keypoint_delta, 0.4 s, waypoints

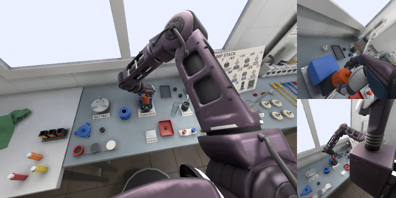R -13 486 397, 1 100 0, 85 -1 52, 47, tips 13 9 104, 20 69 105, 5 69 105, -9 35 49, -18 34 45. Base. Head -18 52. Camera 619, 0 79 61, 100 0 0

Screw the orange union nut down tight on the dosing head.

R500501500545499465453500536t500500500i500501500m500502500r500499506l500499503 B500500500 E500500
